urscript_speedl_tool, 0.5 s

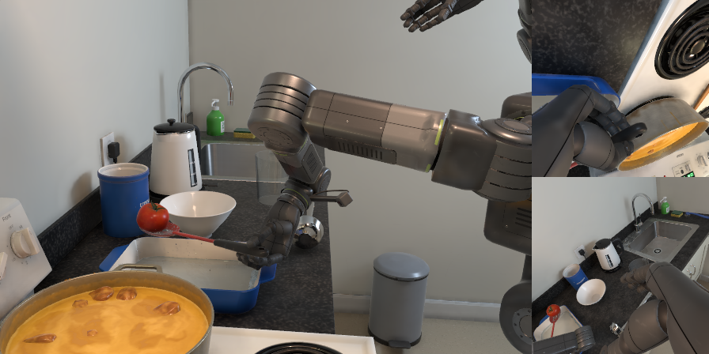R 322 10 1149, -70 64 -32, -36 7 93, 96, tips 15 -12 123, 21 106 124, 4 106 125, -13 107 122, -28 104 102. L -16 425 907, -63 -7 -78, 3 -100 7, 9, tips 15 -33 124, 22 -56 125, 3 -58 126, -13 -60 121, -28 -55 109. Camera 548, 1 30 95, 100 -2 0

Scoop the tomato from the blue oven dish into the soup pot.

speedl(in_tool([0.000, 0.000, 0.000, 0.00, 0.00, 0.00]), a=5) # right
rq_move(0) # right
set_thumb([0.000, 0.000, 0.000]) # right
set_index([0.000, 0.000, 0.000]) # right
set_middle([0.000, 0.000, 0.000]) # right
set_ring([0.000, 0.000, 0.000]) # right
set_little([0.000, 0.000, 0.000]) # right
speedl(in_tool([0.017, 0.015, -0.001, -0.02, 0.16, -0.01]), a=5) # left
rq_move(255) # left
set_thumb([0.000, 0.000, 0.000]) # left
set_index([0.000, 0.000, 0.000]) # left
set_middle([0.000, 0.000, 0.000]) # left
set_ring([0.000, 0.000, 0.000]) # left
set_little([0.000, 0.000, 0.000]) # left
